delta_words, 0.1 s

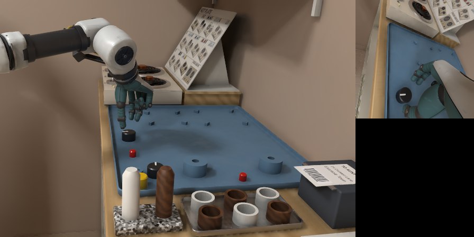R -106 309 893, 0 100 0, 31 0 95, 50, tips 15 14 124, 23 80 125, 6 80 125, -10 40 66, -21 39 59. Base. Camera 369, 2 32 95, 100 -6 0

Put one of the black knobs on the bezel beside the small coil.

R down 2 tipaway 0t500500500i500500500m500500500l500500500 B500500500
